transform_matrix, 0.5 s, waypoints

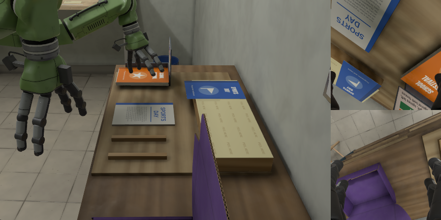R 569 -105 266, 0 0 -100, 0 100 0, 126, tips 18 -74 147, 18 74 147, -18 74 147, -18 -74 147. L 507 502 122, 35 -4 -93, -75 58 -31, 126, tips 19 89 137, 18 -89 137, -18 -89 137, -18 89 137. Base. Camera 969 -575 644, -29 81 -50, 94 34 2
right matrix: -1.000 0.000 0.000 0.569 0.000 1.000 -0.003 -0.105 0.000 -0.003 -1.000 0.266; gripper: 0.126; thumb: 0.018 -0.074 0.147; index: 0.018 0.074 0.147; middle: -0.018 0.074 0.147; ring: -0.018 -0.074 0.147
left matrix: -0.560 -0.749 0.353 0.507 -0.810 0.585 -0.044 0.502 -0.174 -0.311 -0.934 0.122; gripper: 0.126; thumb: 0.019 0.089 0.137; index: 0.018 -0.089 0.137; middle: -0.018 -0.089 0.137; ring: -0.018 0.089 0.137
base: 0.000 0.000 0.000

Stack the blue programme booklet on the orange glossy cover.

right matrix: -1.000 0.000 0.000 0.568 0.000 1.000 -0.003 -0.105 0.000 -0.003 -1.000 0.266
left matrix: -0.846 -0.522 0.107 0.529 -0.528 0.848 -0.036 0.435 -0.072 -0.088 -0.994 0.110
